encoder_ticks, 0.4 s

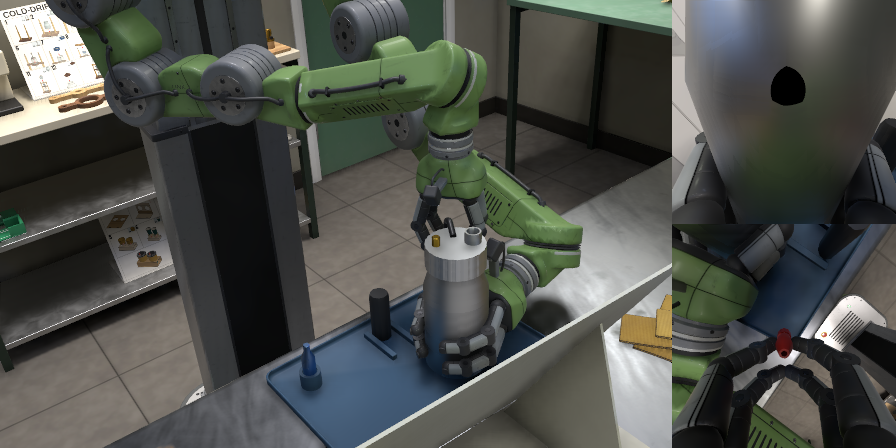R joints -38 20 62 20 135 126 -44, 508 130 84, 1 0 -100, -80 -60 -1, 11, tips 19 -13 146, 18 14 145, -18 6 145, -18 -4 146. L joints 5 36 -3 41 114 -97 15, 642 1 49, 22 -97 -13, -98 -22 0, 31, tips 18 26 143, 18 -21 143, -18 -21 143, -18 22 143. Torso joints 730. Base. Camera 1205 -391 638, -78 38 -50, 48 87 -9
1619,2271,2759,2271,3586,3483,1552,11,19,-13,146,18,14,145,-18,6,145,-18,-4,146,2107,2461,2016,2515,3345,946,2219,31,18,26,143,18,-21,143,-18,-21,143,-18,22,143,730,0,0,2048

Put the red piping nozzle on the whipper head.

1645,2370,2818,2208,3465,3660,1153,0,19,1,139,18,-6,137,-18,-13,135,-18,15,135,2107,2463,2015,2512,3343,948,2216,16,18,1,134,19,-1,138,-16,9,131,-16,-8,132,731,0,0,2048
